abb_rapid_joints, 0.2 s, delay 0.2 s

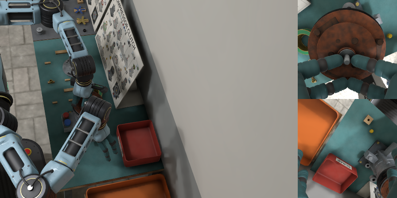R joints 115 82 -101 126 -79 99 104, 368 -315 237, 0 0 -100, -51 86 0, 112, tips 19 -74 126, 19 74 126, -19 74 126, -19 -74 126. L joints 87 -1 -84 87 -93 96 -37, 385 -101 181, 0 0 -100, -57 -82 0, 9, tips 19 12 110, 19 -13 110, -19 -6 108, -19 7 108. Torso joints 696. Base. Camera 135 -960 1553, 30 48 -82, 93 -35 13
T_ROB_R: MoveAbsJ [114.8,81.9,-101.1,126.0,-79.5,98.7,104.1], vmax, fine, tool0;
T_ROB_R: g_MoveTo 111.7;
T_ROB_R: Set_thumb [18.5,-74.3,126.2];
T_ROB_R: Set_index [18.6,73.7,126.2];
T_ROB_R: Set_middle [-18.6,74.1,126.4];
T_ROB_R: Set_ring [-18.6,-73.8,126.2];
T_ROB_L: MoveAbsJ [87.2,-1.4,-84.2,86.7,-93.1,95.8,-37.1], vmax, fine, tool0;
T_ROB_L: g_MoveTo 9.5;
T_ROB_L: Set_thumb [18.6,12.3,109.7];
T_ROB_L: Set_index [18.6,-13.4,110.0];
T_ROB_L: Set_middle [-18.6,-6.0,108.1];
T_ROB_L: Set_ring [-18.6,6.9,107.8];
Set_torso [695.7];
Set_base [0.0,0.0,0.0];

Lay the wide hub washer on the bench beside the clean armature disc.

T_ROB_R: Set_thumb [18.5,-74.7,125.8];
T_ROB_R: Set_index [18.6,74.2,125.6];
T_ROB_R: Set_middle [-18.6,73.9,125.8];
T_ROB_R: Set_ring [-18.6,-74.1,126.0];
T_ROB_L: MoveAbsJ [88.0,-1.4,-83.4,86.6,-92.4,96.6,-37.2], vmax, fine, tool0;
T_ROB_L: g_MoveTo 0.0;
T_ROB_L: Set_thumb [18.6,8.6,107.6];
T_ROB_L: Set_index [18.6,-8.3,107.0];
T_ROB_L: Set_middle [-18.6,-3.7,106.6];
T_ROB_L: Set_ring [-18.6,5.2,106.4];
Set_base [-0.1,0.1,0.0];
